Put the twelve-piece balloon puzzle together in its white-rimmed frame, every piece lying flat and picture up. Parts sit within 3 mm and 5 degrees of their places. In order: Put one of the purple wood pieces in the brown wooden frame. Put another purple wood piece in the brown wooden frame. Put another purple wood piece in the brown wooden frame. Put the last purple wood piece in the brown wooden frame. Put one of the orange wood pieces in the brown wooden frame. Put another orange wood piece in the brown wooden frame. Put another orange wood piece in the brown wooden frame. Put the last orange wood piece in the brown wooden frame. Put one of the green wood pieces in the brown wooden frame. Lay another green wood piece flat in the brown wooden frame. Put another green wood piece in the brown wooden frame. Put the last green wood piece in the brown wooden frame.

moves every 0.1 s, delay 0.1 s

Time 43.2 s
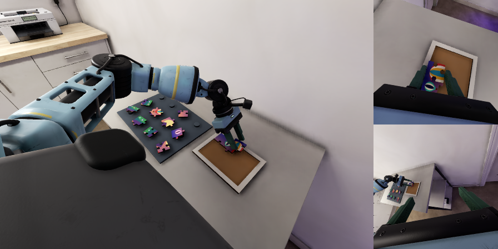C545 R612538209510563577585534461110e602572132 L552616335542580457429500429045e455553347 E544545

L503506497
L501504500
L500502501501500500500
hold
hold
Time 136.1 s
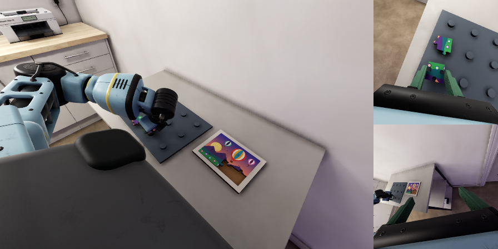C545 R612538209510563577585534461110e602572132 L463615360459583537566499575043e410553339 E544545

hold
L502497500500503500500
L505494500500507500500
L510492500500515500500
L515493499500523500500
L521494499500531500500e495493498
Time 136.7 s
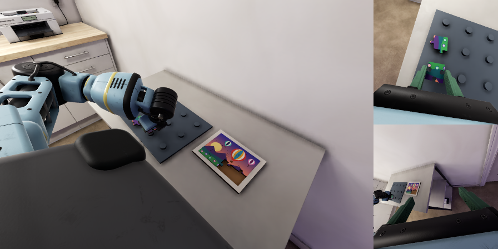C545 R612538209510563577585534461110e602572132 L466612359466583543578500563043e409552338 E544545

L524495498500535500500
L525496497500537500500
L524498496500538500500
L525498496500539499500
L525499495499539499500
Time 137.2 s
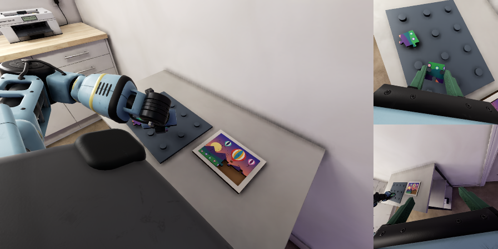C545 R612538209510563577585534461110e602572132 L480610358500583555600500500043e403549335 E544545

L524499494500538500500
L524499493500538500500
L524499492500538499500
L523499491499538499500
L522500490499539500500
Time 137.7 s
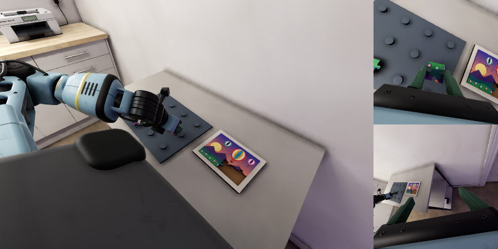C545 R612538209510563577585534461110e602572132 L494610353540584538569500428043e396548331 E544545

L522500490500539500500
L522500490500538499500
L521500489500537499500
L520501488500537500500
L519501488500536500500e521501514
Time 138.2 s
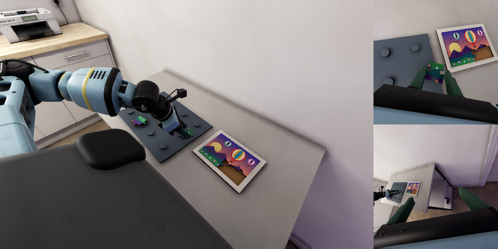C545 R612538209510563577585534461110e602572132 L506610347555584503505499400043e400549334 E544545

L519501487500537500500
L519500487500538500500
L518501485500539500500
L517502485500539500500
L517502485500538500500
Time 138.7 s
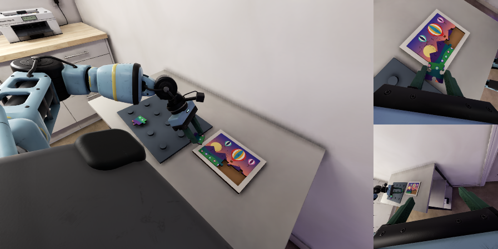C545 R612538209510563577585534461110e602572132 L515610339543584466439499421043e417551342 E544545

L517502485500539500500
L516502485500539500500e547505511
L516503485500538500500e549504508
L516503485500538500500e552503505
L515503484500538500500e553503502
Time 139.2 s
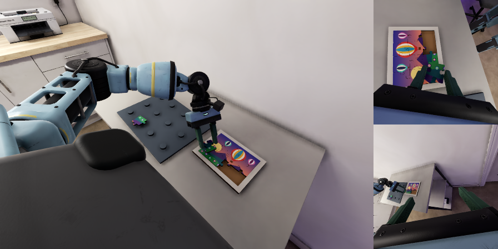C545 R612538209510563577585534461110e602572132 L523612332513583446403499475043e444554347 E544545

L515503484500538500500e553503498
L515504484500538500500e552503494
L515505485500538499500e551502491
L514507485500538499500
L512507486501534500500
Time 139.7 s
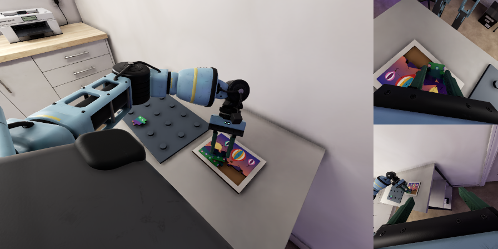C545 R612538209510563577585534461110e602572132 L532614322471583452415500552043e472556343 E544545

L511507488501528500500
L508508492500519500500
L504508495500512500500
L501506498
L501504499500502499500
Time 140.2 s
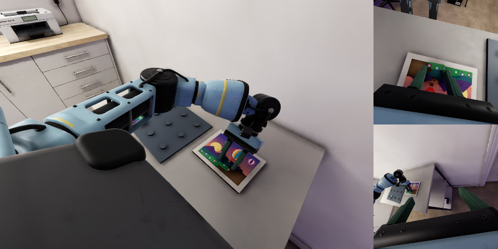C545 R612538209510563577585534461110e602572132 L536618319457583465436499577043e483557339 E544545

hold
L500501500
hold
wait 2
L499503500
L499505499
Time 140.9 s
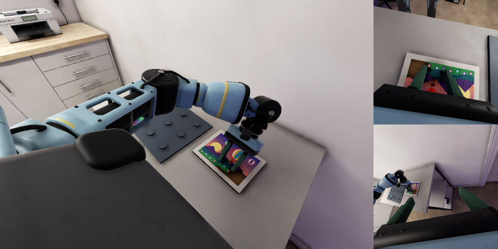C545 R612538209510563577585534461110e602572132 L536619319457583465437500577043e483558339 E544545

L499504499
L500503500
L500503500
L500504500
hold
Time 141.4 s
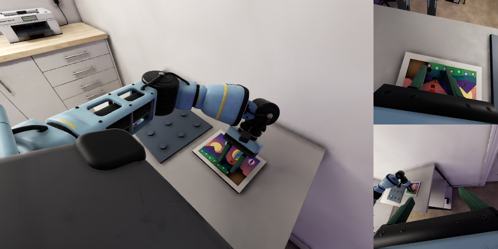C545 R612538209510563577585534461110e602572132 L535621318457583465437500577043e483559338 E544545

hold
hold
L501500500500500500510
L501500500500500500505
L500500500
hold
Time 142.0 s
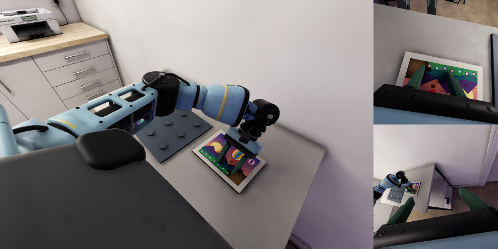C545 R612538209510563577585534461110e602572132 L536621318457583465437500577048e483559338 E544545

L500498500
L500494500
L499493499500500500470
L496496496
L496500495
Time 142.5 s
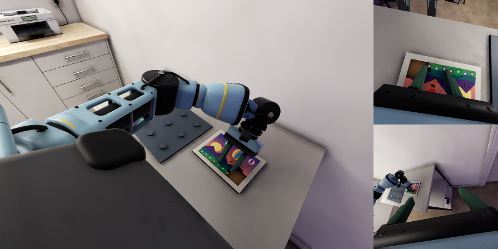C545 R612538209510563577585534461110e602572132 L535619318457583465437500577020e482558339 E544545

L498503498
L500505500
L500506500
L500505499
L500503500
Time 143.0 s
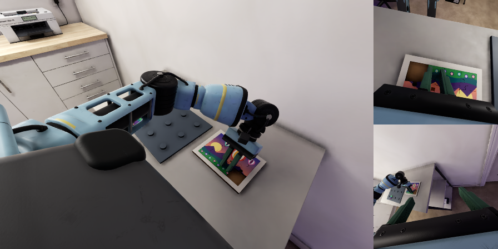C545 R612538209510563577585534461110e602572132 L534621317457583465437500577018e482559339 E544545

hold
hold
hold
L502493502500500500536
L504487504
L504489503
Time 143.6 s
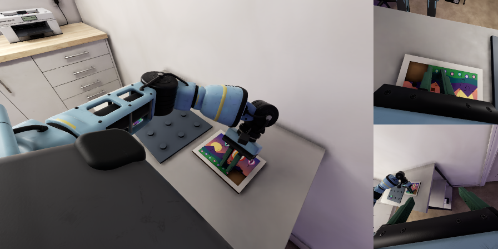C545 R612538209510563577585534461110e602572132 L535619317457583465437500577026e483558339 E544545

hold
hold
hold
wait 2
L497496501500497500500
L494492503500493500500
